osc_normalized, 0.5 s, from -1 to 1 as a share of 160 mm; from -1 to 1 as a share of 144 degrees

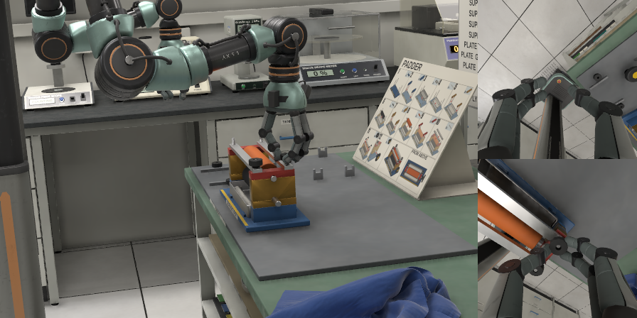R 412 -337 975, -3 2 -100, 55 -84 -3, 13, tips 0 -16 145, 12 19 146, -12 11 145. L 380 333 1018, 0 0 -100, 59 -81 0, 32, tips 0 25 146, 12 -24 147, -12 -24 147. Base. Camera -188 -1747 1332, 33 92 -23, 94 -35 -5

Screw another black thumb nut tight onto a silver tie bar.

[0.014, 0.025, -0.001, -0.013, 0.010, -0.406, 1.00, 0.000, 0.000, 0.000, 0.000, 0.000, 0.000, 0.000, 0.000, 0.000, 0.000, 0.000, 0.000, 0.000, 0.000, 0.000, 0.49, 0.000, 0.000, 0.000, 0.000, 0.000, 0.000, 0.000, 0.000, 0.000, 0.000, 0.000, 0.000]
